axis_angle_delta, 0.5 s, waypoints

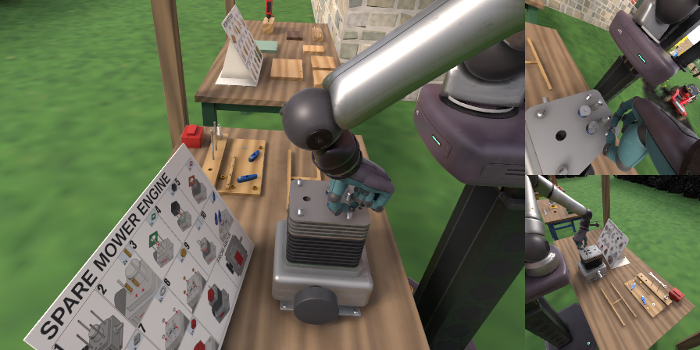R 314 199 227, 0 0 -100, -88 -48 0, 3, tips 18 33 107, 20 58 108, 7 45 63, -10 43 56, -22 42 51. Base. Camera 452 657 628, 3 -81 -59, -100 -6 3

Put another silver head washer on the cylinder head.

position: -0.1 0.1 -0.6; gripper: 0.0; thumb: 0.1 0.6 -0.3; index: 0.1 -0.7 -0.4; middle: 0.0 0.0 0.1; ring: 0.0 0.0 0.0; little: 0.1 0.0 0.0
base: 0.0 0.0 0.0
